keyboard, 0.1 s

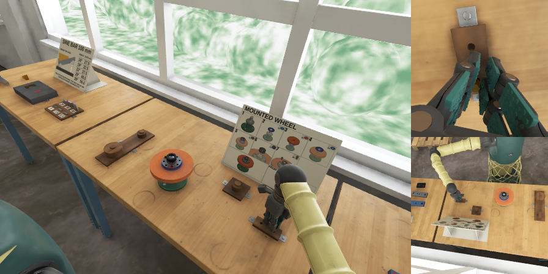R 278 717 443, 0 100 0, 86 0 50, 11. Base. Camera 760, 3 61 79, 100 -5 0

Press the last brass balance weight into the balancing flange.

> a5 r5 w3 q2 x11
